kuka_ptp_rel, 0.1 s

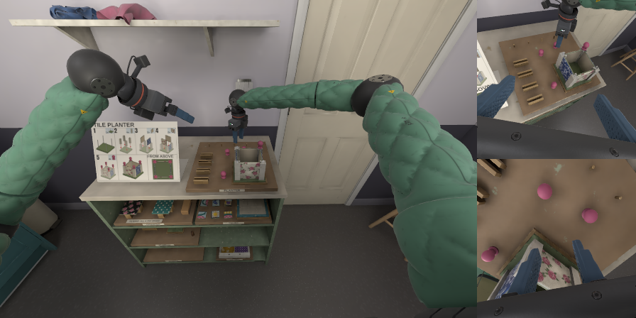R joints 100 32 -109 81 -79 78 3, 918 -168 158, 0 0 -100, 70 -72 0, 44. L joints 64 39 -38 130 -112 89 30, 676 77 411, 53 -53 -66, -69 -72 2, 110. Torso joints 699. Base. Camera 151 -17 622, 78 -15 -61, -19 -98 0

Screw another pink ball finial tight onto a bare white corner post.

R: PTP_REL {A1 -0.89, A2 -0.84, A3 0.48, A4 -1.14, A5 -0.61, A6 -0.14, A7 -7.66}
